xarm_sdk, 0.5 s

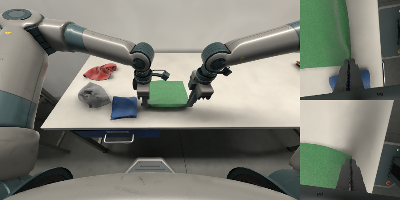R 437 -211 860, 0 0 -100, -100 0 0, 4. L 439 24 860, 0 0 -100, -100 0 0, 4. Base. Head 0 52. Camera 130 -1 1290, 61 0 -79, 0 -100 0
right.set_servo_cartesian([437.1, -210.7, 860.5, 180.0, 0.1, -89.9])
right.set_gripper_position(27)
left.set_servo_cartesian([439.1, 24.4, 859.9, -179.9, 0.0, -90.0])
left.set_gripper_position(28)
base.move(0.0, 0.0, 0.0)
head.move(0.0, 52.0)

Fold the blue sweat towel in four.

right.set_servo_cartesian([467.5, -212.3, 883.0, 173.6, 0.2, -90.0])
right.set_gripper_position(0)
left.set_servo_cartesian([469.7, 23.1, 883.2, -186.3, 0.1, -90.0])
left.set_gripper_position(0)
